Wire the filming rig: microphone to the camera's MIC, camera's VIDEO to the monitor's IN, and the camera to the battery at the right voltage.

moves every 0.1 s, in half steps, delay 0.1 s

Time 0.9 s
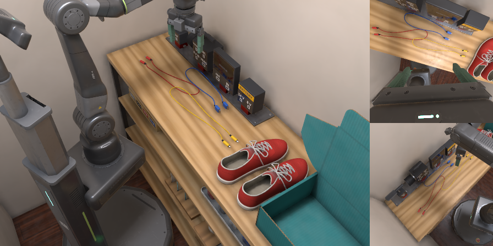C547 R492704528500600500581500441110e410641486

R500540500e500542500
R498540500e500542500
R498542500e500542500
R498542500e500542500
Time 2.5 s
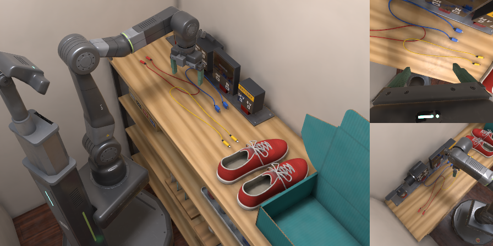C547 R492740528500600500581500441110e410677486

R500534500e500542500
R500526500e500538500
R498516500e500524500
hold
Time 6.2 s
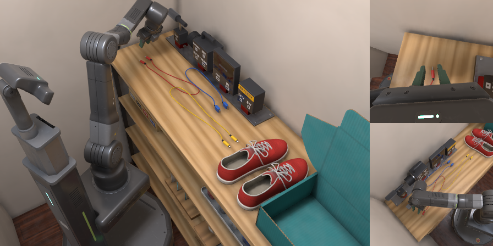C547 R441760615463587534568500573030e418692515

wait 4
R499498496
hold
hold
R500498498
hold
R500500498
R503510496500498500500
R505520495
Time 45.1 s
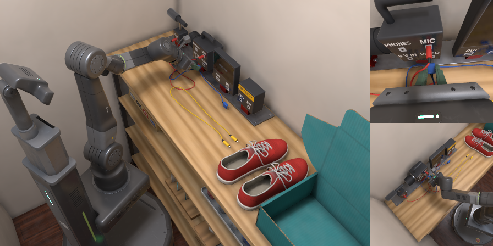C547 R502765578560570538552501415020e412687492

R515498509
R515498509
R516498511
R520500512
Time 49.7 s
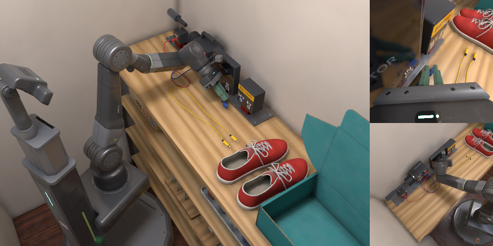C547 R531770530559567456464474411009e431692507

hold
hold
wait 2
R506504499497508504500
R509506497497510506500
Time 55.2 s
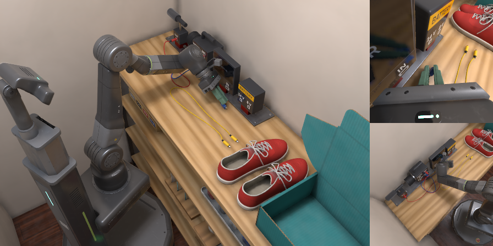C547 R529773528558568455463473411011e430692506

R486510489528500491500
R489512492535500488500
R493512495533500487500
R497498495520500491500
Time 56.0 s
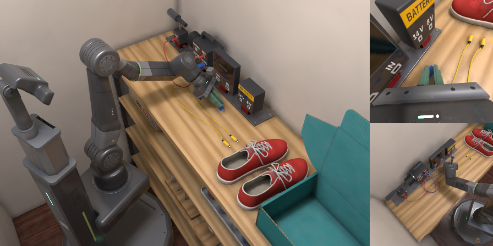C547 R526773526565571473462500408012e421689497

R498496502500500500520
hold
hold
hold
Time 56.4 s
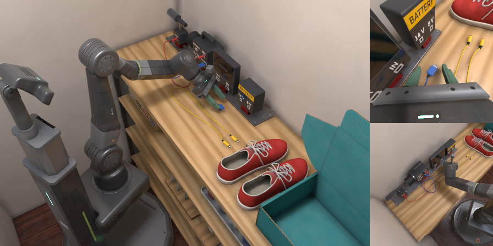C547 R526772526565571473462500408054e421689497

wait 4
R500498500502504502493
R500496500503510505500
R500496498505518509500
R498498498508524514500
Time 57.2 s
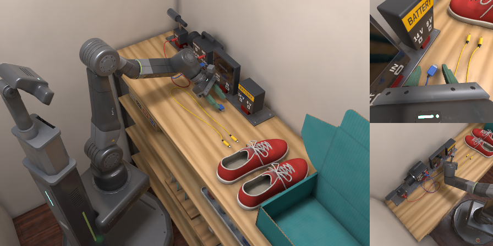C547 R526772526562573471457500410054e422689497

R498500498509528516500
R498500500509530518500
R498500500511530516500
R498498500512526514500
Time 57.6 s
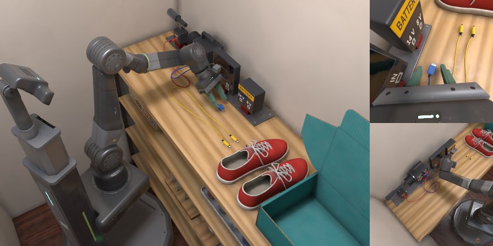C547 R526772526545582465439500421047e426690501

R498498500508520510500
R500500500505514507500
hold
hold
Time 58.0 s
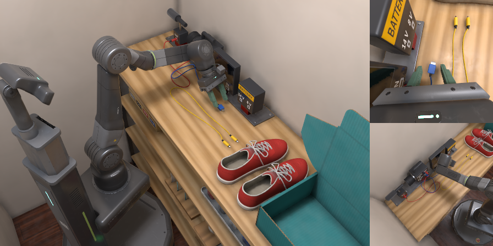C547 R526772526535587465429500430047e430691503

hold
hold
R498498500
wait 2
R498506500500496500500
R496516499500494498500
R496526499
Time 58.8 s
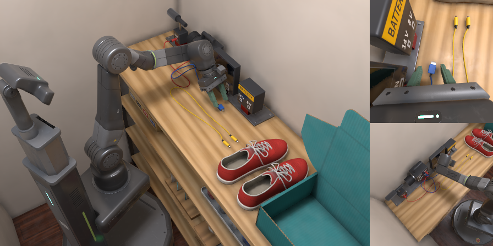C547 R526773526535587465430500429047e430691503

R498528500502498500500
R500524500
R498514498
hold
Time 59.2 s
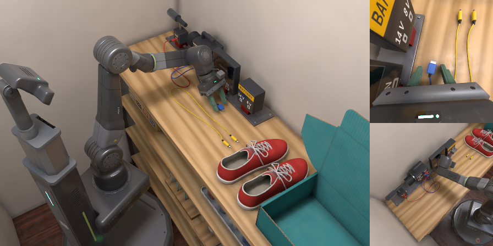C547 R526778526536587466431500427047e431692504

R498502500500500500460
R498502500500500500460
R498502500500500500460
hold
hold
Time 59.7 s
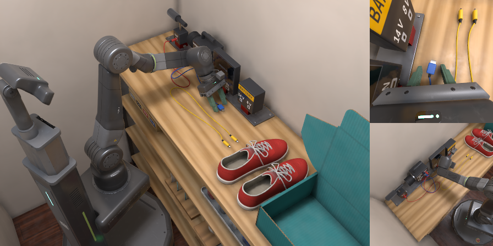C547 R525779526536587466432500427043e431692504

R500502500500500500468
hold
hold
hold
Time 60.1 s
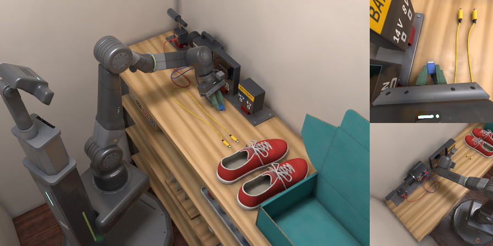C547 R525779526536587466432500427020e431692504

hold
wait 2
R500496500500496500500
R500492500500490500500
R500484502500480500500
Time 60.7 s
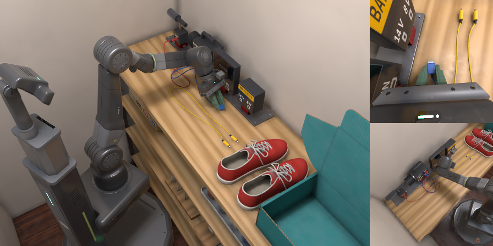C547 R526778526537587467433500426020e431692504

R497480504502472500500
R497480506502466500500
R499482506500462500500
R499484508500462500500
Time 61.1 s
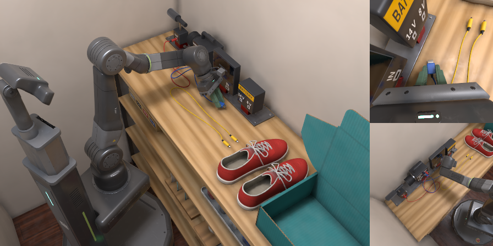C547 R525775527543587476451500413020e427690500

R498484510502462500500
R498484510502462500500
R496484510500462500500
R496486510500462500500
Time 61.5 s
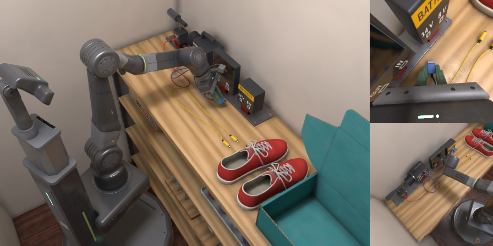C547 R525771529548587490478501402020e422689496

R496486511500460500500
R496486511500460500500
R498486514500462500500
R498486514500462500500
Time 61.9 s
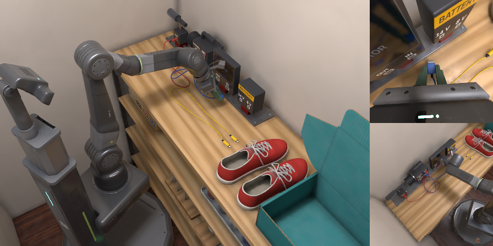C547 R525769532549587504507500400020e418688492

R496486513500462500500
R496488513500462500500
R497490516500462502500
R501496518500466502500
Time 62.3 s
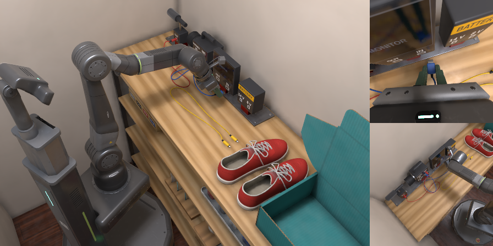C547 R524766535546587517535500406020e416688490

R503500521502470500500
R503506517500480500500
R504508511
R503506507500498500500
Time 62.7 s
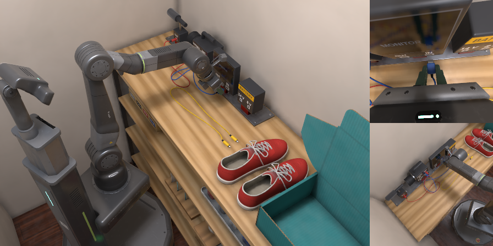C547 R525767539541588525552501414020e418688491

R500500502
hold
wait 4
R502500502
R506500503
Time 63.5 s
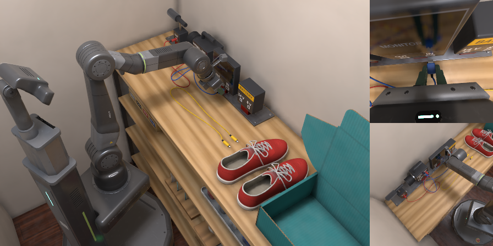C547 R525767539541588526552501414020e419688492

R509500506
R513498508
R516498511
R518500511
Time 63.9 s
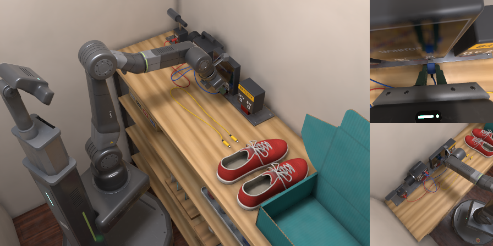C547 R528767541541588526552501414020e421688493

R520500514
R524500516
R524500514
R518500511
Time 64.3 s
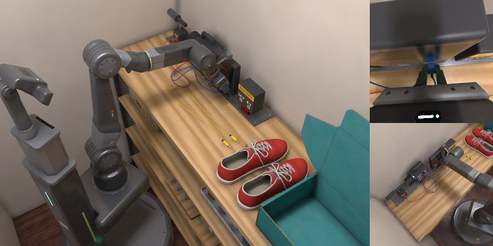C547 R530767542539589525552501414020e425689495

R513500508
R505500505
R500500500
R496500497
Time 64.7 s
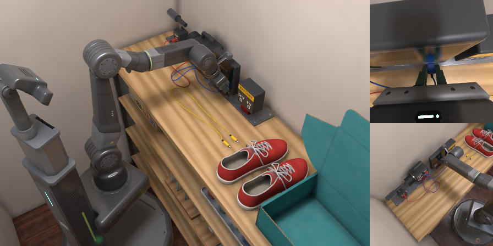C547 R530767542540588525552501414020e424689495

hold
hold
hold
R496500499498500500514
hold
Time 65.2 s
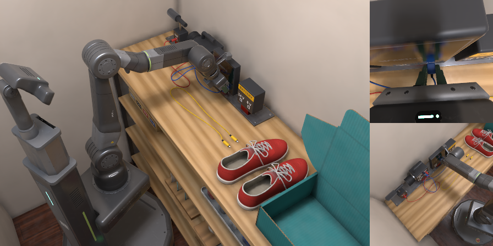C547 R530767542541587526552501414020e423689494

hold
hold
hold
hold
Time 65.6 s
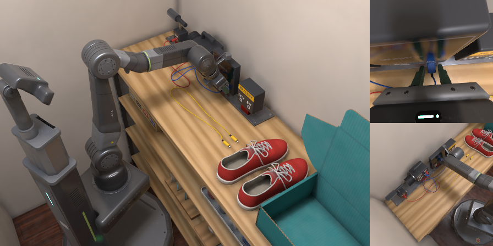C547 R529767542541588525552500414034e423689494

R493480495500502500500
R490462490500504500500
R490464486500510500500
R495480483500516500500
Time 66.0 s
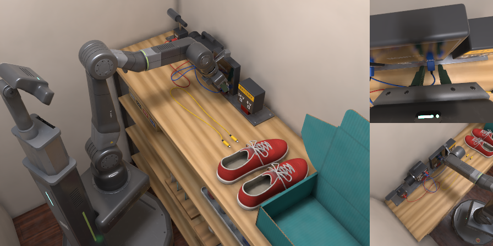C547 R528762540542588524550500413034e421688493

R499488469500524500500
R502490456500532498496
R503494450500534498500
R503498448500536500500
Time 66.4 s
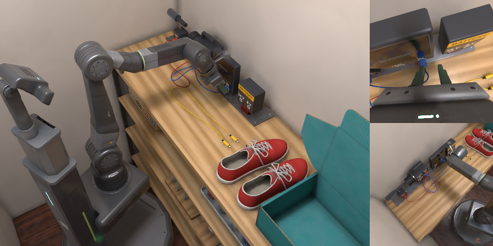C547 R528760533546587516532500405031e418688491

R505502448500536500500
R507504448500536498500
R507506448500536498500
R507506448498536500500
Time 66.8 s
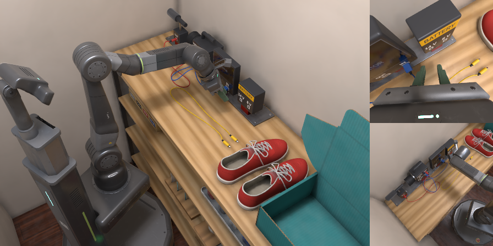C547 R530761522549587503505501400030e417688490

R505506448498536500500
R505508448500536500500
R505508450500536500500
R507508450498536500500
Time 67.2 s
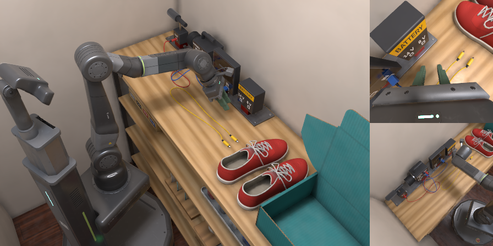C547 R531762511548587490479501402030e418688490

R507510450498536500500
R507510450500536498500
R505510450500536498500
R505510450498536500500
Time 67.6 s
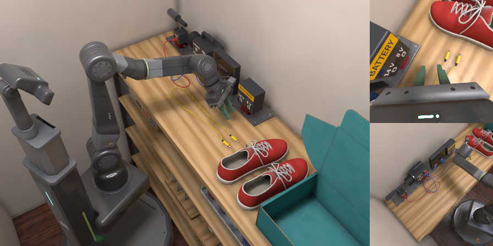C547 R533765500544587477453501412030e421688491

R507514450498536500500
R506516452498534500500
R506518454500534500500
R505520460500532500500
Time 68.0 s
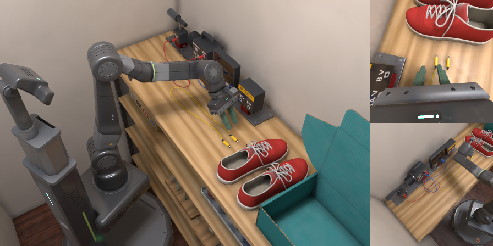C547 R534768489536587466432500427030e427689492

R503518472498524500500
R503514484498514500500
R501506492500506500500
hold
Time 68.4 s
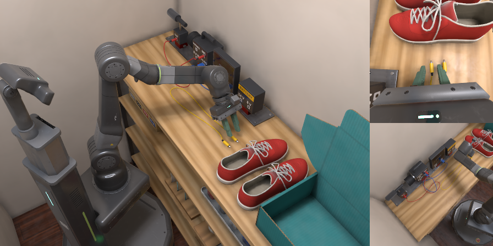C547 R535772484530587460421500438030e432690493

hold
hold
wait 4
R498508500
R498520500
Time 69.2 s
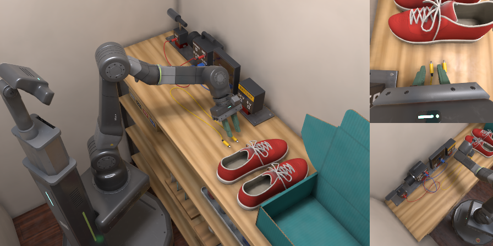C547 R535772484531587460421500439030e432691493

R500528500500502498500
R500530500
R498522500
R498512500
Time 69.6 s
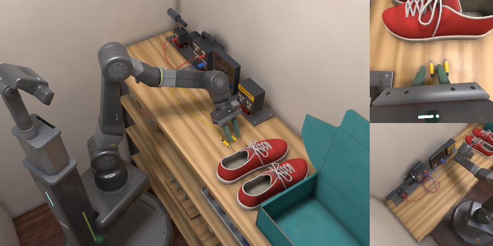C547 R536778484531586460421500439030e434691493

R498504500
hold
R498502500500500500470
hold
hold
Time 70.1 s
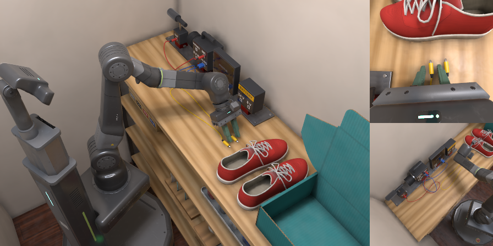C547 R536779484531586460420500439028e435691493

hold
R502502502
hold
hold
hold
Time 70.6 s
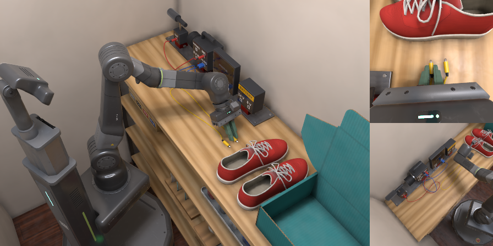C547 R535779484531586460420500439010e435691494

R500498502502496500500
R501492504502492500500
R501484506500482500500
R501478508498474500500
R502478513500468498500
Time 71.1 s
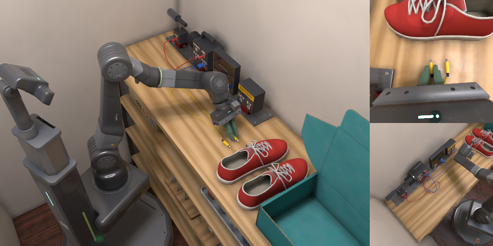C547 R536777484533587463425500434010e433691493

R504478515500464498500
R503480517500464500500
R503482519500464500500
R503486519500464500500
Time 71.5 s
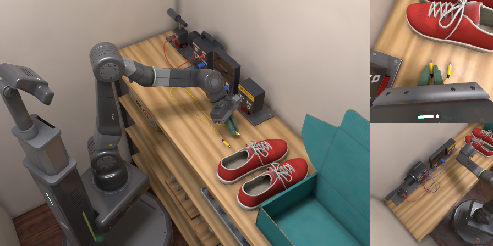C547 R537773487542586472444500417010e428689491

R503484519500464500500
R504484521500466500500
R504486521500466498500
R504486521500464498500
